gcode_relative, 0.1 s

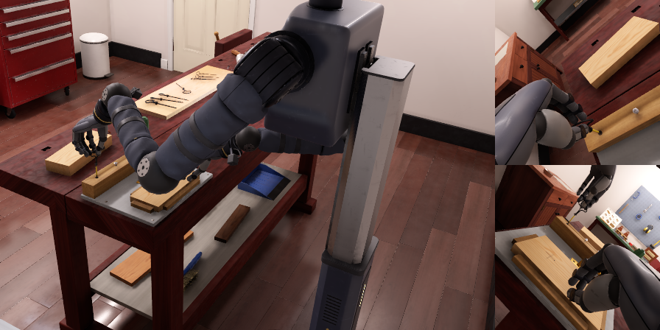R 402 -18 57, 36 13 -93, 87 32 38, 2, tips 15 38 124, 21 56 126, 4 55 125, -12 56 122, -28 58 109. L 629 114 132, 0 0 -100, -100 0 0, 5, tips 15 -37 124, 21 -55 125, 4 -59 125, -12 -54 122, -28 -56 109. Base. Camera -295 1071 848, 36 -79 -50, -89 -46 7

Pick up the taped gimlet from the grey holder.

T2 G91 G1 X0.0 Y0.0 Z0.0 A0.0 B0.0 C0.0 S0.2
T2 M100 (thumb) 0.0 -1.0 0.0
T2 M100 (index) 0.0 1.4 0.0
T2 M100 (middle) 0.0 1.2 0.0
